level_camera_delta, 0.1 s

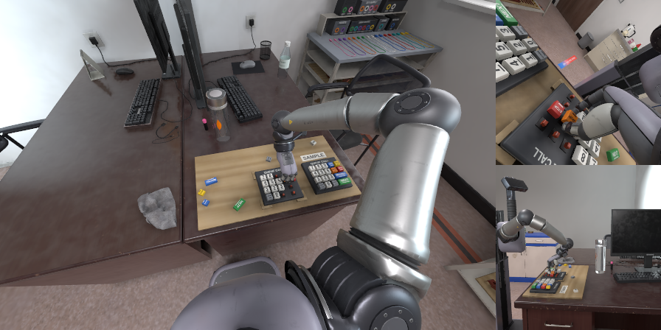R 138 514 302, 0 100 0, 21 0 -98, 8, tips 13 24 105, 14 52 106, 6 38 54, -8 36 48. Base. Camera 573, 0 82 57, 100 0 0

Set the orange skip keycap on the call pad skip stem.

R500509500500500500492t501510498i501491497m500500500r500500500 B500500500
